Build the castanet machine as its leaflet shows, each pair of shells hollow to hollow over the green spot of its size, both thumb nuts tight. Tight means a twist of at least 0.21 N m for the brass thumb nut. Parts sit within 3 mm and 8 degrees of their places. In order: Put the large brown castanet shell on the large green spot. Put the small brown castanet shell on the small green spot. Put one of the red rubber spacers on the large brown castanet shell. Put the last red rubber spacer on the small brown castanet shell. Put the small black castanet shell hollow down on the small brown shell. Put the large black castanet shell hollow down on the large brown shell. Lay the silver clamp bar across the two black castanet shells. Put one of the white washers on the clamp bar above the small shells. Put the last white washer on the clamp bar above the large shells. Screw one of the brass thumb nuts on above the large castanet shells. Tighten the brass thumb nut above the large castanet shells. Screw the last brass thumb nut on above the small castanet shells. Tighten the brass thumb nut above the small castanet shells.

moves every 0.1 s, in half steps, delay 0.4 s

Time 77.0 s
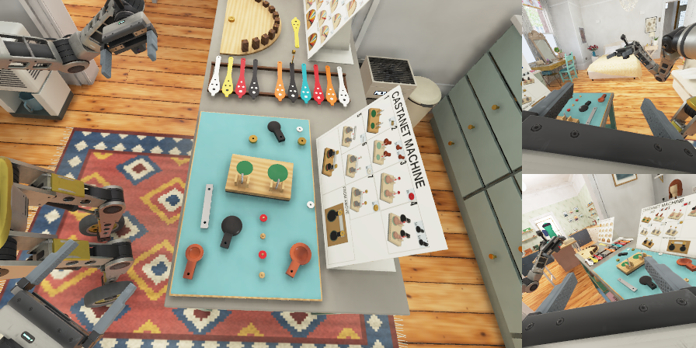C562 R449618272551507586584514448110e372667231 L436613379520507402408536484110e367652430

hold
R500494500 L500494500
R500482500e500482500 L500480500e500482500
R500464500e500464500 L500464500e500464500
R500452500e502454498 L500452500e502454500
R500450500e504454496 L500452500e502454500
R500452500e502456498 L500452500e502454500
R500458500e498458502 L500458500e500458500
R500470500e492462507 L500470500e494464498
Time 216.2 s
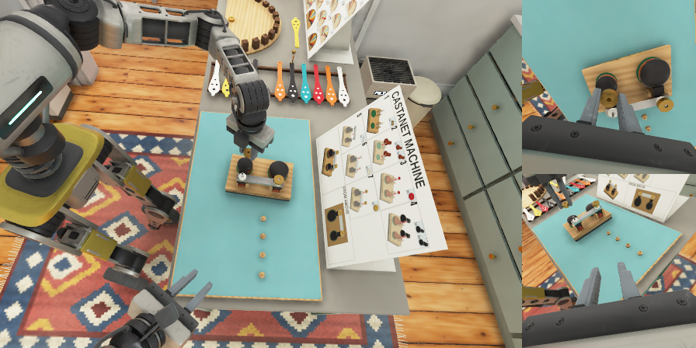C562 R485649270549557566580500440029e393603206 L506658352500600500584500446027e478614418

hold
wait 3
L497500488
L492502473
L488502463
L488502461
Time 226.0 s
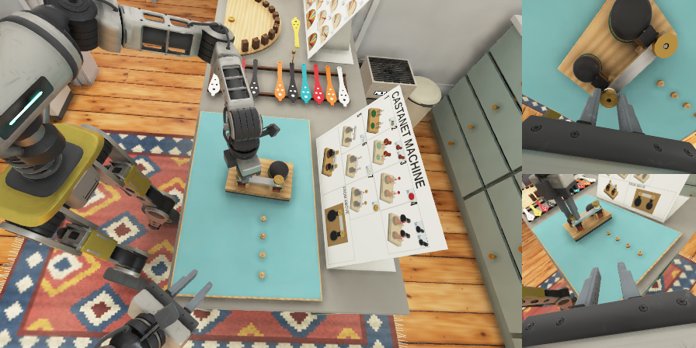C562 R485649270549557566580500440029e393604206 L503663339500600500528500404027e482615408

L500500500500622500500
L500500500500622500500
L500500500500622500500
L500500500500622500500
L500500500500622500500
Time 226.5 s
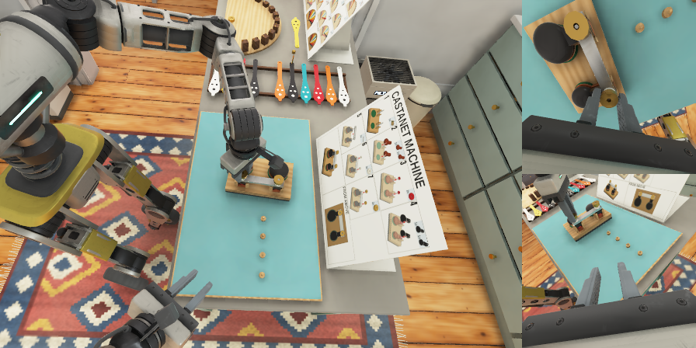C562 R485649270549557566580500440029e393604206 L503663339500600500426500433027e483611408

L500500500500622500500
L500500500500622500500
L500500500500622500500
L500500500500622500500
L500500500500622500500
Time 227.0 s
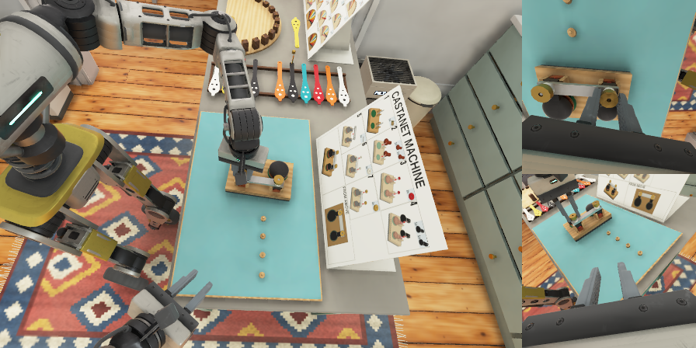C562 R485649270549557566580500440029e393604206 L503664339500600500407500537027e484608408

L500500500500622500500
L500500500500622500500
L500500500500622500500e502486502
L500500500500616500500
L500500500500586500500
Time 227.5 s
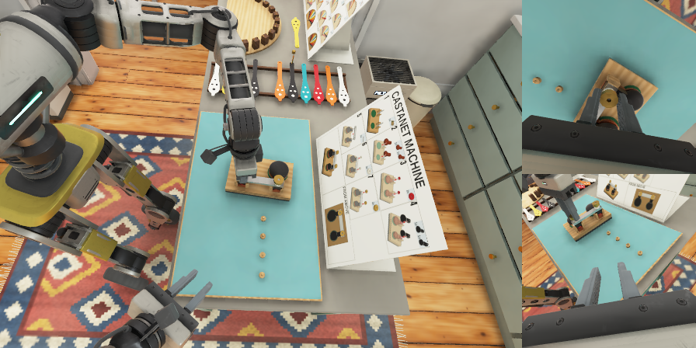C562 R485649270549557566580500440029e393604206 L503664339500600500493500600027e485606408

L500500500500552500515
L500500500500524500509
hold
hold
hold
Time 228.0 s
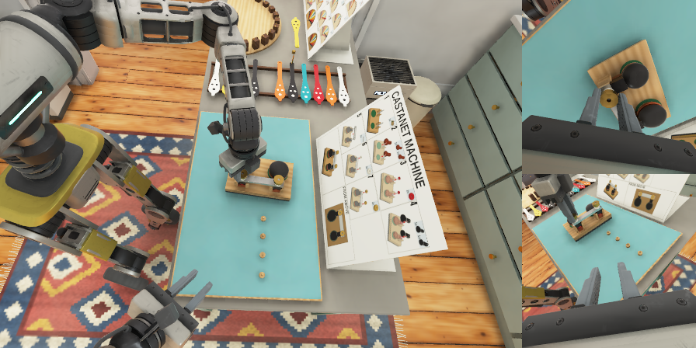C562 R485649270549557566580500440029e393604206 L503664339500600500577500564027e485603408

hold
L500500500500450500500
L500500500500400500500
L500502500500380500500
L500500498500378500500
L500500498500378500500
L500500500500378500500
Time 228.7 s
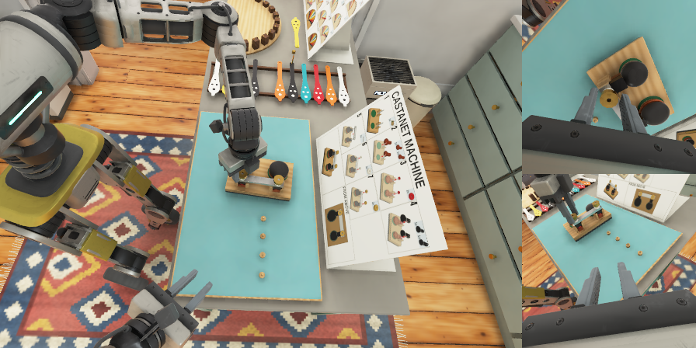C562 R485649270549557566580500440029e393604206 L503664339500600500572500569036e485603409

L500500500500378500500
L500500500500378500500e498506502
L500500500500378500500
L500500500500378500500
L500500500500378500500
